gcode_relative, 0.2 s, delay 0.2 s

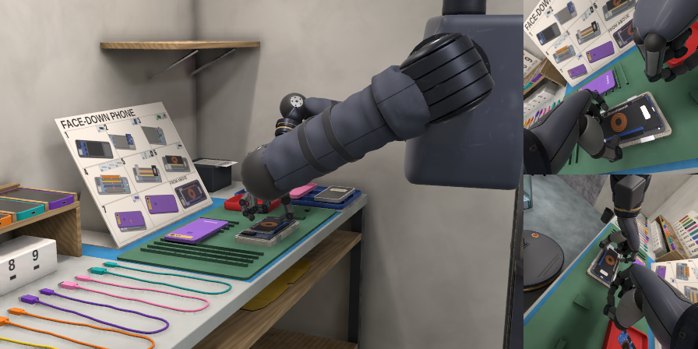R 438 -322 918, 0 0 -100, 14 99 0, 0, tips 18 39 106, 20 51 107, 7 44 69, -10 41 61, -22 40 55. L 437 -178 887, -1 -2 -100, -100 -4 1, 34, tips 15 -13 111, 15 -81 112, 7 -44 74, -10 -40 66, -21 -39 60. Base. Camera 54 1215 1291, 27 -94 -20, -96 -27 0

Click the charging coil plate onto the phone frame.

T2 G91 G1 X0.3 Y-1.9 Z-0.2 A0.1 B-0.5 C0.0 S16.0
T2 M100 (thumb) 0.4 -4.3 -0.5
T2 M100 (index) 0.0 2.0 0.0
